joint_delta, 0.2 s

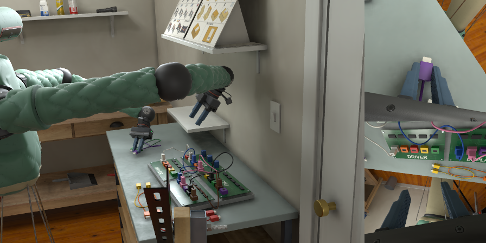R joints 100 22 -105 78 -45 90 40, 804 12 274, -53 21 -82, 10 -95 -30, 50. L joints 77 69 -102 98 -54 79 -113, 620 421 29, -44 -54 -72, -77 64 -1, 19. Torso joints 775. Base. Camera 262 -1561 745, 28 92 -28, 95 -31 -5

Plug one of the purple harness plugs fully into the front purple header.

R500500500501500500500500 L535522504517494516503481
